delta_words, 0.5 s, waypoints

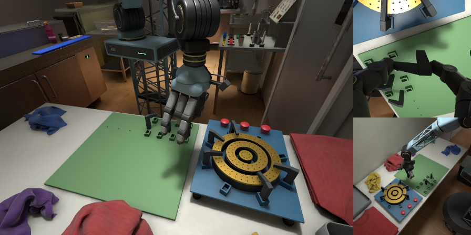R 37 333 443, -2 100 -1, -60 -2 -80, 54, tips 0 -40 176, 30 99 175, 0 37 178, -30 98 175. Camera 533, -2 60 80, 100 3 0

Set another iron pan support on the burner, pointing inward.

R right 71 up 12 near 103 tipnear 1 cw 2 close 15t500515497i500495501m500477494r500496501
